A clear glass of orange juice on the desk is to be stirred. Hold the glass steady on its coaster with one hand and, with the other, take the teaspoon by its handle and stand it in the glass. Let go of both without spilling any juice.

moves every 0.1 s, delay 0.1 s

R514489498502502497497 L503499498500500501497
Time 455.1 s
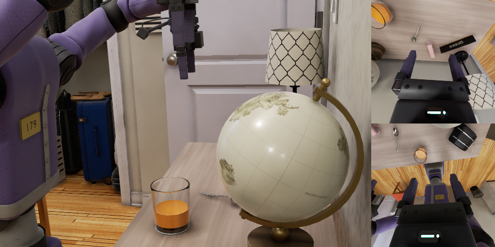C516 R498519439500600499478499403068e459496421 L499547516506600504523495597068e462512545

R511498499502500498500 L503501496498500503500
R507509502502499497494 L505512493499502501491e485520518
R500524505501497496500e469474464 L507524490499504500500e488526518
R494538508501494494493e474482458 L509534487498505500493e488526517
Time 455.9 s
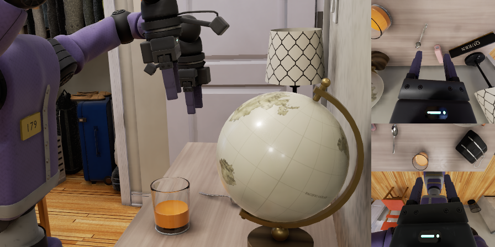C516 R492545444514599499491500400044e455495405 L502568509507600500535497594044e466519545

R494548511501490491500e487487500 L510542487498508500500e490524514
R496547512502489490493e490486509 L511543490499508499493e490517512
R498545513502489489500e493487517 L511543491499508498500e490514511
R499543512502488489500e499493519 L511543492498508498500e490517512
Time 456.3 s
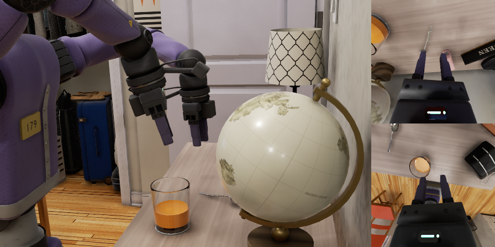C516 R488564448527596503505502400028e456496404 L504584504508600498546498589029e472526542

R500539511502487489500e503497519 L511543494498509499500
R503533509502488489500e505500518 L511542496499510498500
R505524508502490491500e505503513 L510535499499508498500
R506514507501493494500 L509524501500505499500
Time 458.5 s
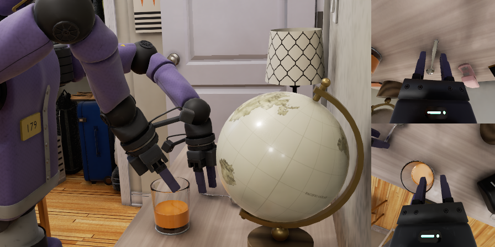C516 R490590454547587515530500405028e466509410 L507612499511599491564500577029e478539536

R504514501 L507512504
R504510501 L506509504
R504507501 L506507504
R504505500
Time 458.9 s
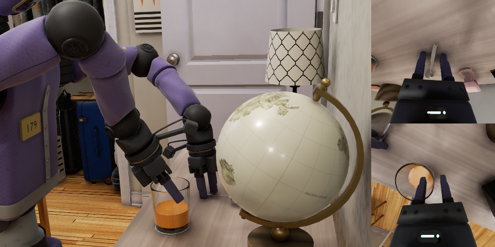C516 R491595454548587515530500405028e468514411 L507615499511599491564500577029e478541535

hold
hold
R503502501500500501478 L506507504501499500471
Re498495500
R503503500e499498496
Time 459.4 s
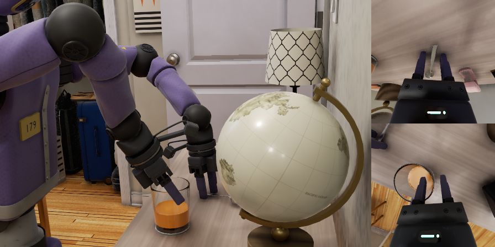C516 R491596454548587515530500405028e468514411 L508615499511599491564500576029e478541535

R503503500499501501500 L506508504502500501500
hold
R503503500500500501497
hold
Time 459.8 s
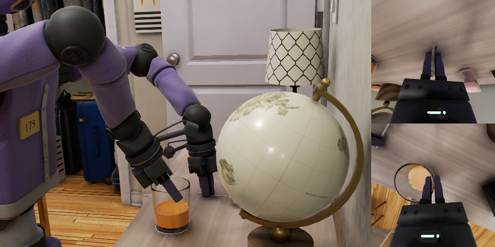C516 R491596454548587515530500404005e469516410 L507615499511599491565500576007e478540535

hold
R503503501499500501505
hold
hold
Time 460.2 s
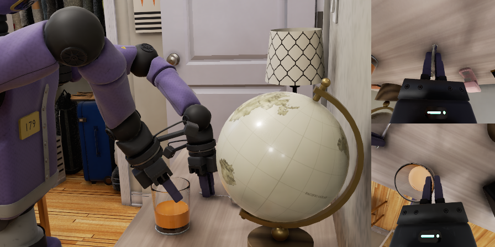C516 R491596454547587516530501405005e469516409 L507615499511599491565500576007e479540535

R503503500
hold
hold
L507497503501499500500
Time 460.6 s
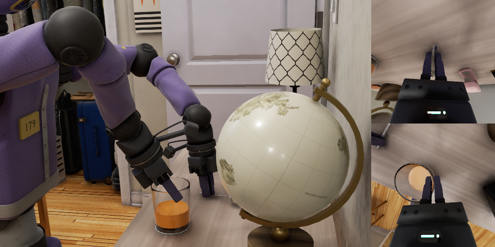C516 R491596454547587516530501405005e469516409 L507615499511599491565500576007e479540535

L507486503501498501500
L507480504500494507500
L505480504498490513500
R503503500499501501500 L505481504497488515500
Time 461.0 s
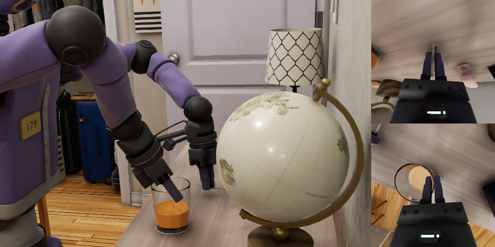C516 R491596454547587516530501405005e469515409 L508611499509599491563502578007e478538536

L505481504498488515500
L505481504498488516500
L506481504497487516500
L508482505497486515500
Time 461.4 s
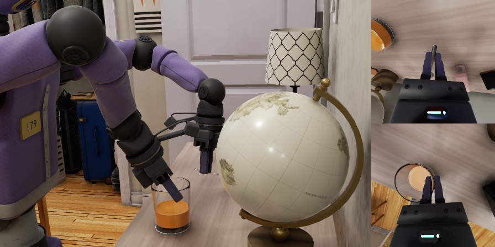C516 R491596454547587515530501405005e469515409 L505600498485598484546521586007e479536535

L508482505497486515500
L509482504497486515500
L510483504497485514500
L510483505497485514500
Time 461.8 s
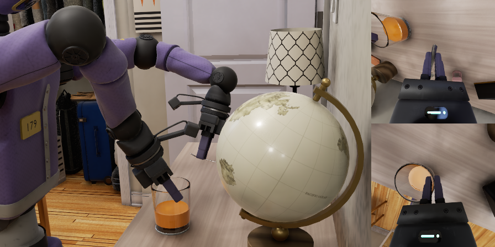C516 R491596454547587515530501405005e469515409 L503590497466590474525536590007e480535533

L511483505497484515500
L511484504498484515500
L512485504498484514500
L513486503497484514500
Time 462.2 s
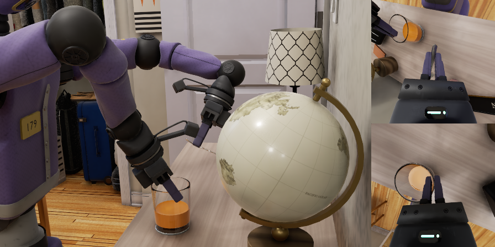C516 R491596454547587515530501405005e469515409 L501582496450578463501544590007e482535531

L514486503497484514500
L514487503497483514500
L514488502497483515500e483492526
L515488501497483515500e481491527
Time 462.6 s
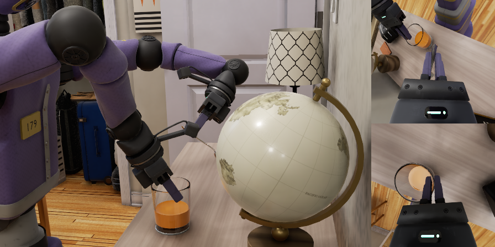C516 R491596454547587515530501405005e469515409 L498576494442565452480546586007e482536530

L515489500497483514500e481493529
L515490499497484514500e479494530
L514491498497484515500e478496531
L514493497497484515500e476501533
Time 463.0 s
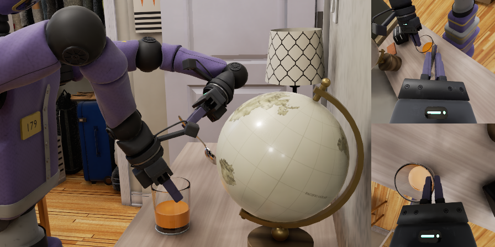C516 R491596454547587515530501405005e469515409 L496569490436544437453543577007e482537530

L514494496497484515500e476503533
L514495494497484515500e472505534
L513496492497485515500e471511533
L512497491497486515500e469515532
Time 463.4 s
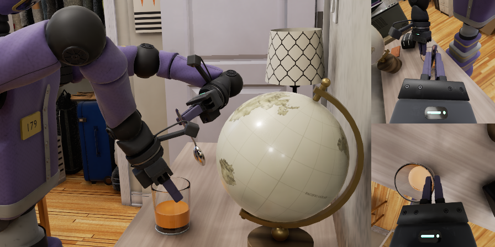C516 R491596454547587515530501405005e469515409 L493565484439524425433533566007e479541534

L511498490497486516500e469515530
L511500489497486516500e469514528
L510501487496486516500e469513527
L509502485496487516500e469512525
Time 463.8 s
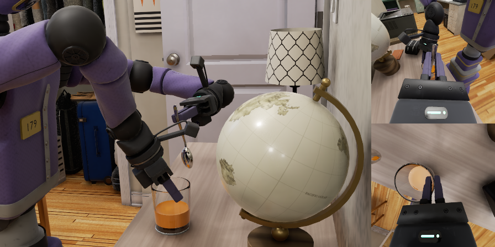C516 R491596454547587515530501405005e469515409 L492562478445508417419521555007e474552537

L508502485497488515500e470510523
L508503488497490512500e473505521
L509505492498493508500e477500520
L510505497499495504500
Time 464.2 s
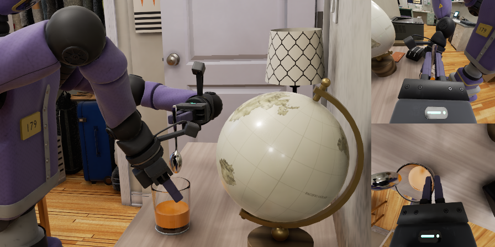C516 R491596454547587515530501405005e469515409 L490560471458493409409504542007e468560538

hold
hold
hold
L510512502
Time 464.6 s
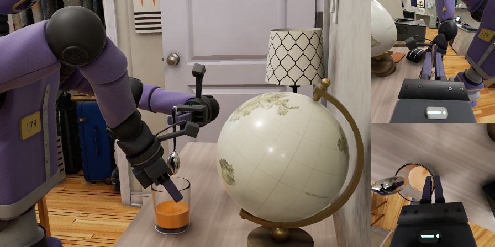C516 R491596454547587515530501404005e469515409 L490560469462489408408500538007e468562538

L511519501e481502515
L511527502e479509512
L511533504501497501500e478511511
L511535505e477512510
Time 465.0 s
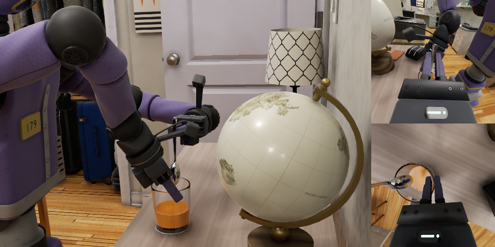C516 R491596454547587515530501404005e469515409 L490568469462489408408500538007e466566535

L511536505e478513508
L511535505e479511508
L511532504501497502500e479509509
L511527504e481505512
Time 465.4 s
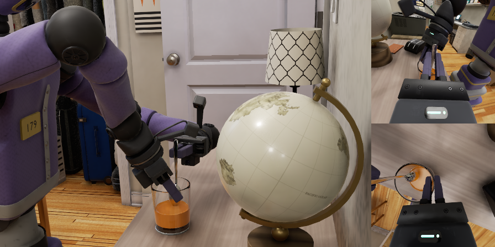C516 R491596454547587515530501404005e469515409 L490578469462489408408500538007e464574530

L511524505502497502500e482502515
L511521505
L512517504
hold
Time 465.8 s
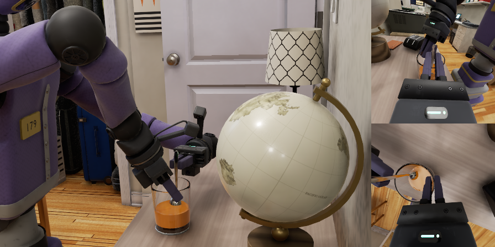C516 R491596454547587515530501404005e469515409 L490585470462489408408500539007e464576527

hold
hold
hold
L511512504502496502521
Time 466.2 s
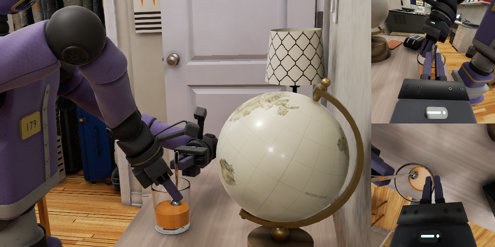C516 R491596454547587515530501404005e469515409 L490585470462489408408500539007e464576526

hold
hold
hold
R503503500499500500523 L513511506501497502500
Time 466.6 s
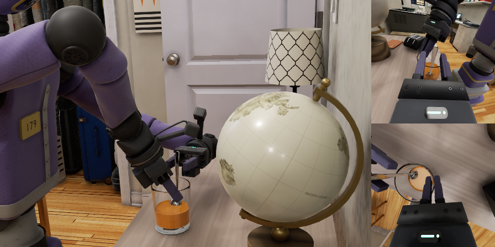C516 R491596454547587515530501404005e469515409 L490585470462489408408500538028e464576527

L515510511
L517508517
L519506523
L521504526
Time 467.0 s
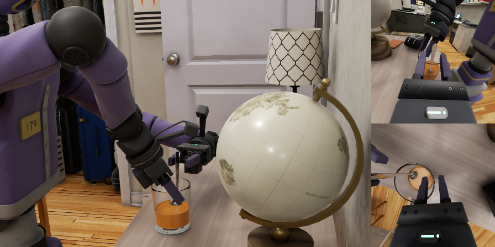C516 R491596454548587515530500405027e469516409 L492584474462489408408500538028e465575527

L522502527501496503500
R502499500 L522500526501495503500
R501493500 L521499526
R499484500 L520497525
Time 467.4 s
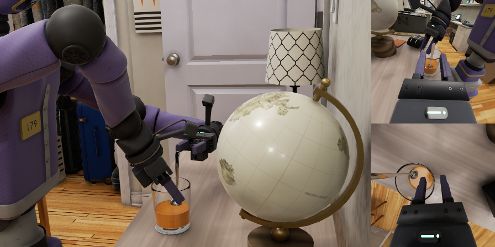C516 R491595454548587515530500405028e468515409 L496579483463489408407499538028e467572529

R496473499 L520496523
R493465497 L519497520500496502500
R489462496e471455498 L517500516
R488466496e469458499 L516505512
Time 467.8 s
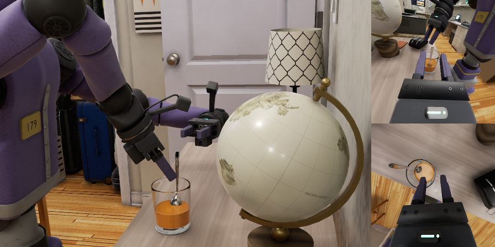C516 R487581453548587515530500405028e463505406 L498573490462489408407500538028e469568530

R489474497e471466499
R494484498e477475500
R499493500e484482503 L514511508
R502498501501500501500e488486505
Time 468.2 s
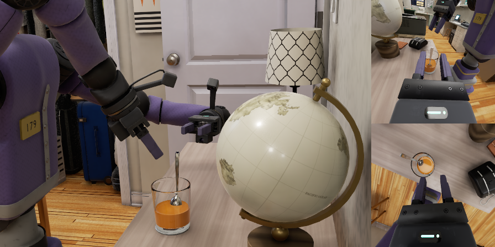C516 R482571451548587514530499405028e455495404 L499572490462489408408500538028e470567530

hold
hold
hold
hold
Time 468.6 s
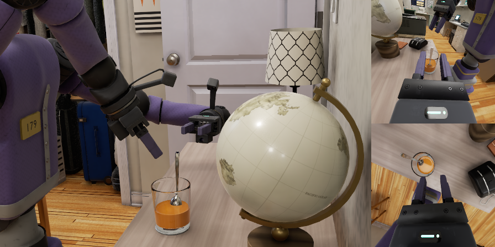C516 R482571451548587515530500405028e455495403 L499572490462489408408500538028e470567530

L515512508
hold
hold
hold
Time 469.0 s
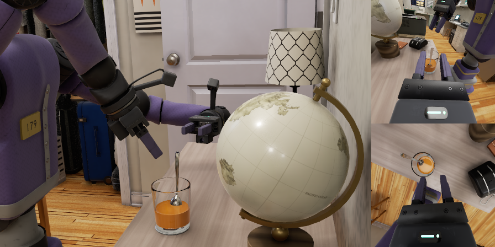C516 R482571451548587515530500405028e455495403 L499573490462489408408500538028e470567530

hold
hold
hold
hold
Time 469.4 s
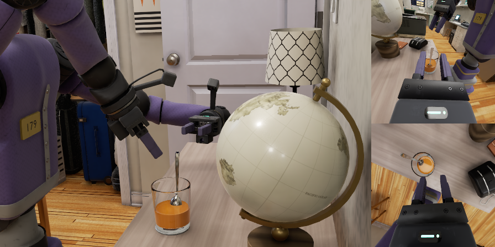C516 R482571451548587515530500405028e455495403 L499573490462489408408500538028e470567530

hold
hold
hold
hold
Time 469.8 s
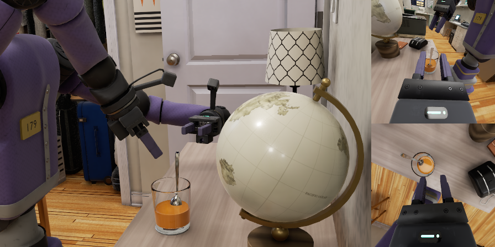C516 R482571451548587515530500405028e455495403 L499573490462489408408500538028e470567530

hold
hold
hold
hold
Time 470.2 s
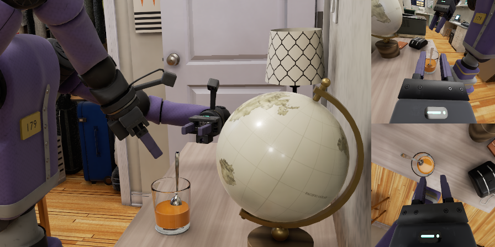C516 R482571451548587515530500405028e455495403 L499573490462489408408500538028e470567530

done
